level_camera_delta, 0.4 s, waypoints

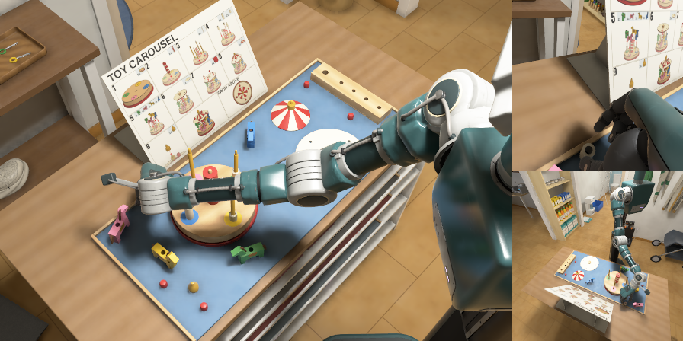R -274 1133 709, -37 93 5, 11 -1 99, 20, tips 15 22 124, 15 72 125, 6 43 74, -10 40 66, -21 39 60. Base. Camera 1193, 1 83 56, 100 -1 0

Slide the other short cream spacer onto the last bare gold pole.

R499526498498502500496t500503500i500497500m500500500r500500501l500500500 B500500500
